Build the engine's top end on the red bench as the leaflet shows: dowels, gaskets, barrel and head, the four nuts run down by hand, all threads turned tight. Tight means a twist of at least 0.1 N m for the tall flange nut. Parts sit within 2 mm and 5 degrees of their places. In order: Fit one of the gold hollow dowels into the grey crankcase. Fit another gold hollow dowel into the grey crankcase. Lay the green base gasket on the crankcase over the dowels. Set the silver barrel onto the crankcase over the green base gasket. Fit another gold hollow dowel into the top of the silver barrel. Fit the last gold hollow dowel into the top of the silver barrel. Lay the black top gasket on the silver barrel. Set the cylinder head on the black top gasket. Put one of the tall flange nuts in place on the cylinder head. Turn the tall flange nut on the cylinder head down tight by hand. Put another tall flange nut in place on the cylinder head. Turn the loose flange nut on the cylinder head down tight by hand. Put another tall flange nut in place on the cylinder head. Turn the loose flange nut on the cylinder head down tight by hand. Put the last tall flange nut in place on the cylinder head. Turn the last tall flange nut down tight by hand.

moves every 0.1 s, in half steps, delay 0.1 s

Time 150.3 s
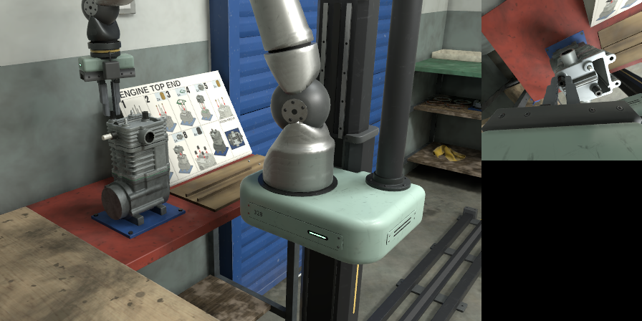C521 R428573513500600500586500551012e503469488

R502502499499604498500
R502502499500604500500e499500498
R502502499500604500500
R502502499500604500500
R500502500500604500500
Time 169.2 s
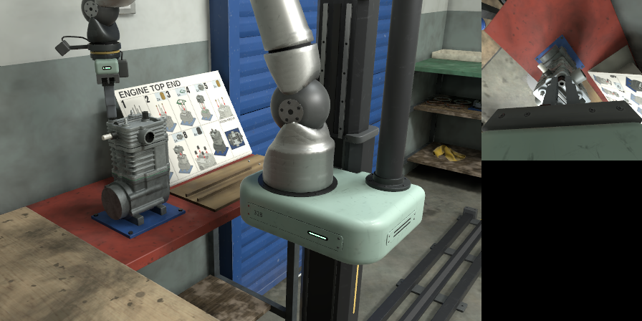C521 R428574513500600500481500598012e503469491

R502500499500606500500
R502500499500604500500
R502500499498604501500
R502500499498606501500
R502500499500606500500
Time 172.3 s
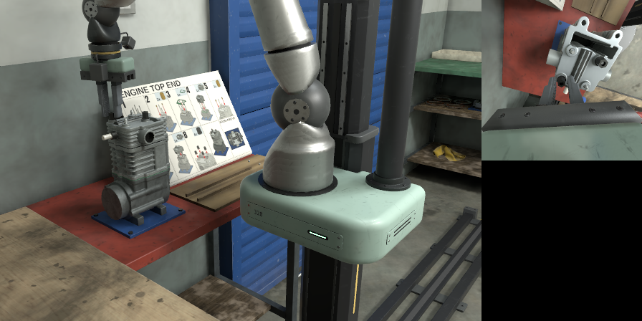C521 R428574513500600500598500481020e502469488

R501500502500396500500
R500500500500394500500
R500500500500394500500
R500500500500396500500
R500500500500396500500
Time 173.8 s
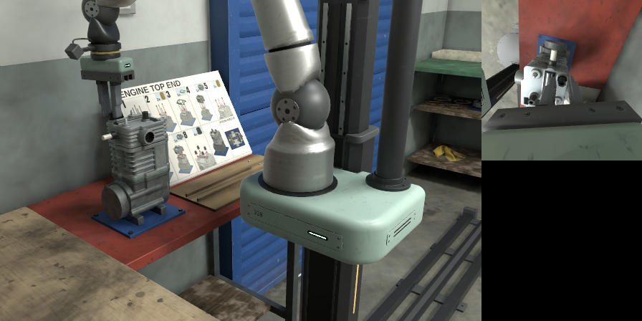C521 R428574513500600500405500531020e504470494

R500500500501394502500e506500515
R500500500501396502500
R501500502500420500500
R499500498500462500500
R500500500500490500500
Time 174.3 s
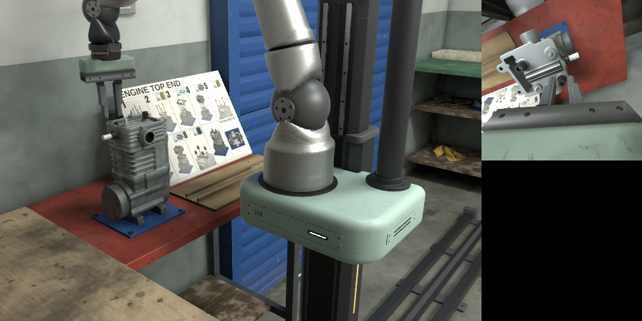C521 R428574513500600500419500442020e505470497

hold
R500500500500502500480
hold
R500500500500500500500
hold
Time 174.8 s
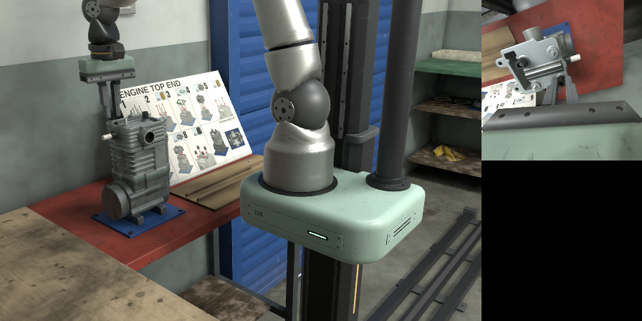C521 R428574513500600500421500439012e505470497

R500500500500524500500
R500500500500568500500
R500500500500598500500
R500500500500606500500
R500500500500608500500
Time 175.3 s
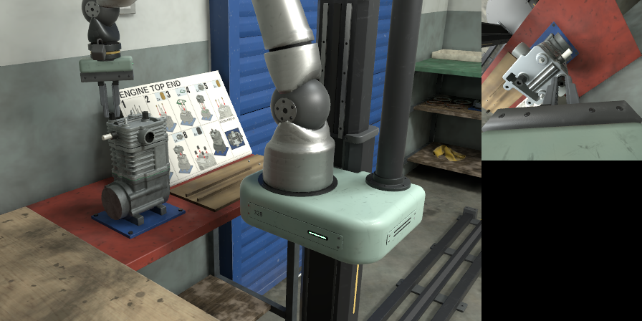C521 R428574513500600500401500488012e504470496

R500500500500608500500
R500500500500608500500
R502500499500608500500
R502500499500608500500
R502500499500608500500e499500498
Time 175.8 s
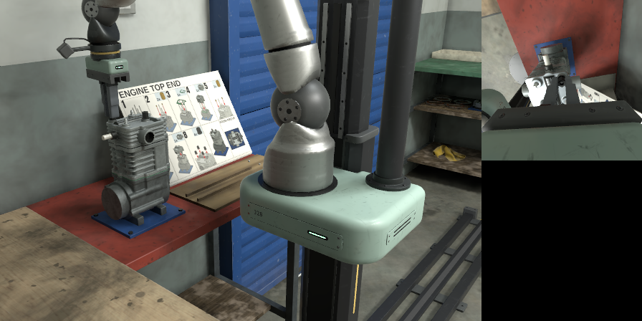C521 R428574513500600500439500579012e504469492

R502500499500608500500
R502500499500608500500
R502500499500608500500
R502500499500608500500
R502500499500608500500
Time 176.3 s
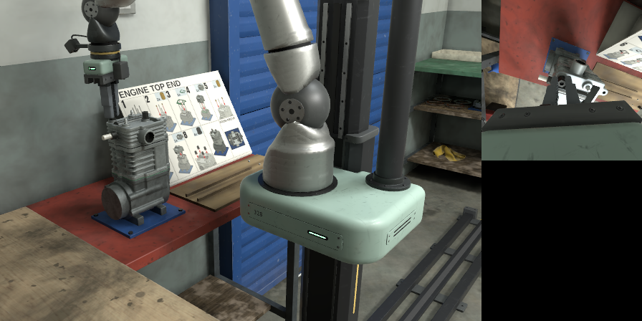C521 R428574513500600500537500593012e503469491

R502500499500608500500
R502500499500608500500
R502500499500608500500
R502500499500608500500
R502500499500608500500e501500497
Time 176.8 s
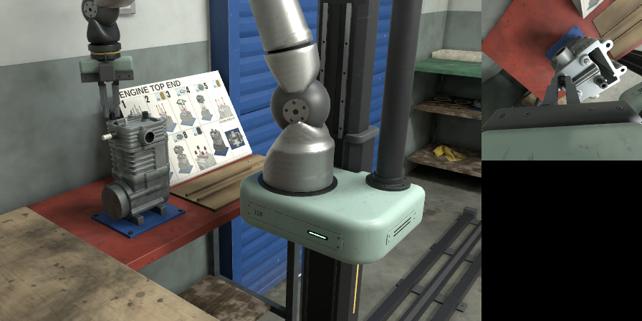C521 R428574513500600500599500516012e502469488

R502500499500608500500
R502500499500608500500
R501500497500606500500
R499500498500608500500
R500500500500584500500
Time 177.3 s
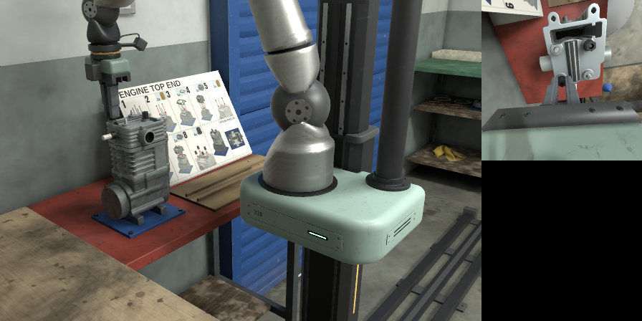C521 R428574513500600500565500424012e501469486

R500500500500540500500
hold
hold
R500500500500502500510
hold
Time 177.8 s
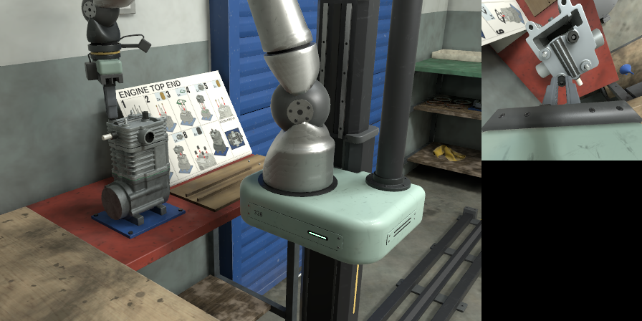C521 R428574513500600500541500409013e501469485

hold
hold
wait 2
R500490500
R502482499
R503474503500498500500
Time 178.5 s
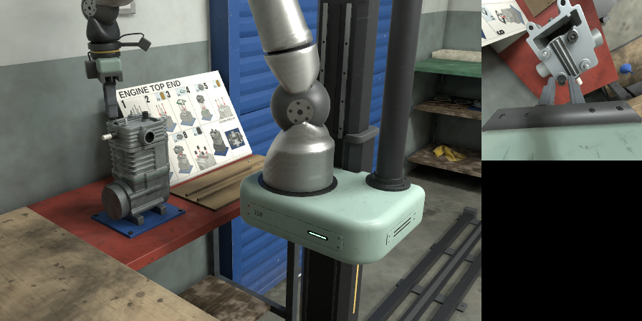C521 R428573513500600500541500409023e501469485

R508470510500494500505
R523480525500486500500
R538494538500476500500
R549504551500468500500
R556510557500466500500
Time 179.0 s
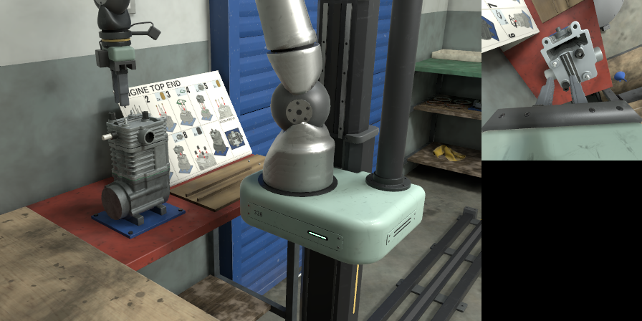C521 R435568519500600500553500415028e507468486

R557512559500464500500
R557514559500464500500
R557514559500464500500
R558512560500464500500
R557514559502464499500
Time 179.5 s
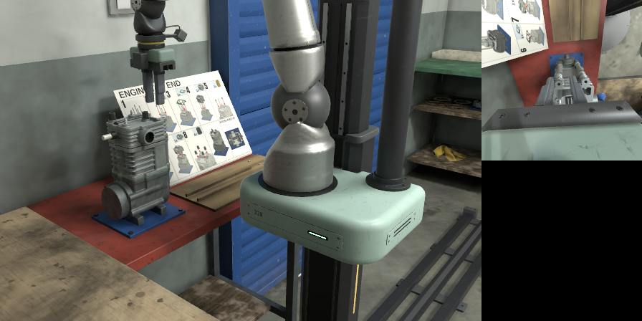C521 R451572535500600500579500438028e513467488

R556518557502464499500
R555522555500464500500
R554526556500464500500
R553532554500464500500
R552538552501464497500e487508531
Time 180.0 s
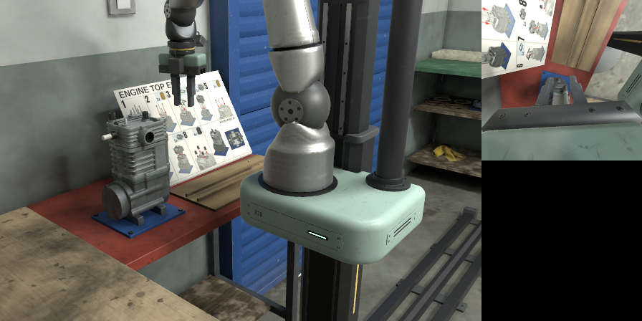C521 R466577551499600500595501469028e513467492

R549540551502464499500
R550540553500464500500
R549540551500464500500
R549542551500462500500
R549542551500462500500
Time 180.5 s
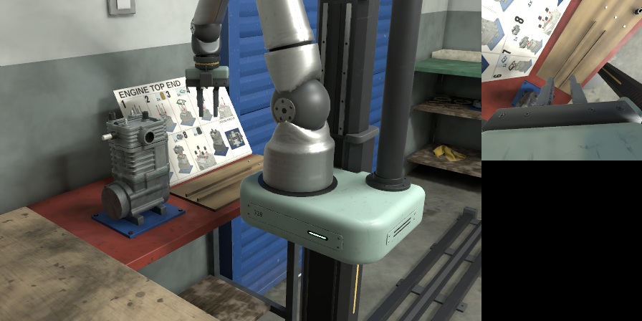C521 R481589565500600500600500503028e509470502

R550540553502464499500
R550540553502464499500
R549540551500464500500
R549542551500464500500
R552540552502464499500
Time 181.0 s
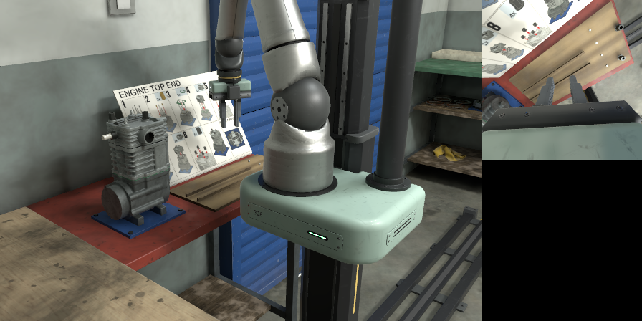C521 R495600579500600499593500537028e508475517

R551540550500464500500e521526561
R549540551500464500500
R550542553500464500500
R549542551500464500500
R551540550503464501500
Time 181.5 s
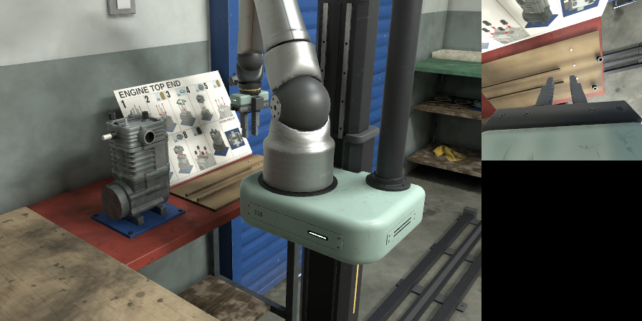C521 R509612593500600499575500566028e513483533

R549540551503464501500
R549540551500464500500
R549540551500466500500
R540532539500472500500e517534534
R526522526502480499500e499524522
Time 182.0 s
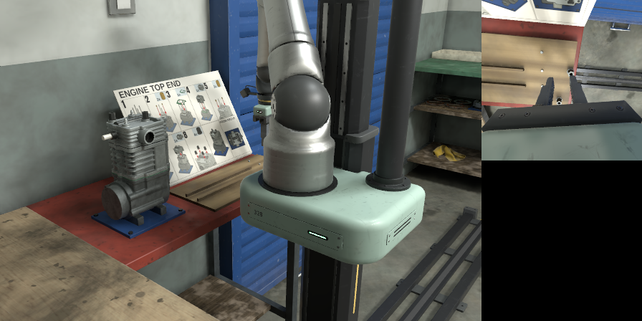C521 R523623607500600499549501587028e522494548

R510510513502490499500e496510510
R504502505e499504503
Re499500498
hold
R500500500
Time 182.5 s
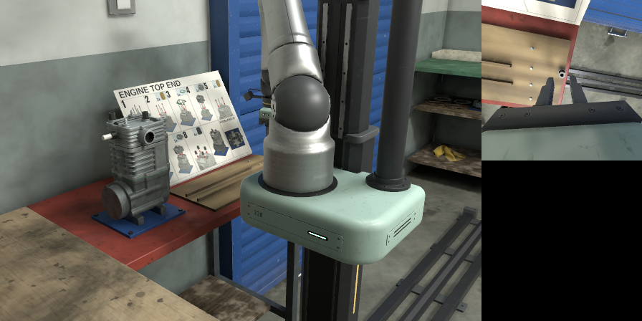C521 R525625609500600500543500590028e522497551

R500508500
R500518500
R500530500500502500500
R500536500500504500500
R500532500
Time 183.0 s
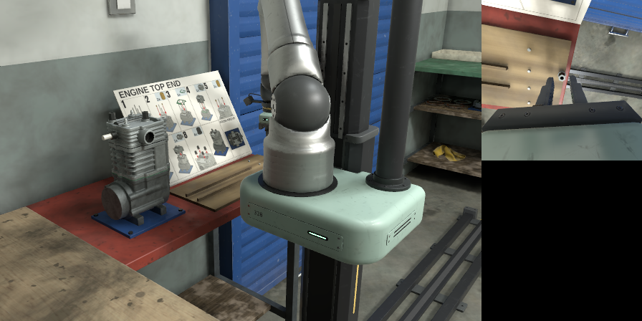C521 R526630609500600500544500590028e522499553

R500522500
hold
R500502500
R500500500500502500472
hold
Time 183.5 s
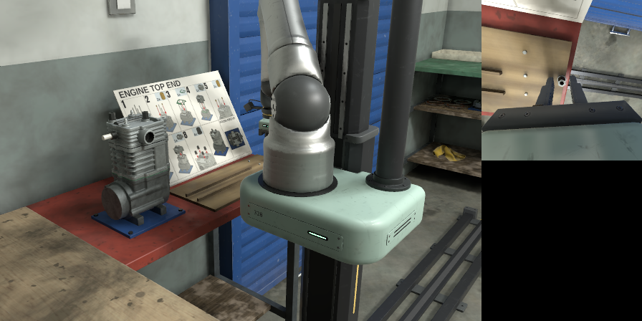C521 R526634609500600500544500590028e522502555

R500500500500500500500
hold
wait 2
R500492500
R500484500
R497472497500498500500
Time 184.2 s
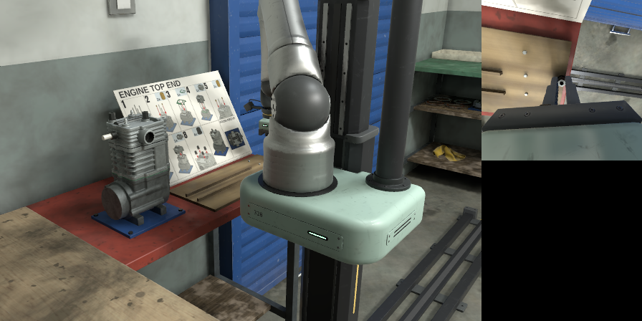C521 R526633609500600500545500589012e522502555

R490464491500494500500
R474458474500482500500
R459456459500472500500
R451454449500468500500
R445452447498464501500
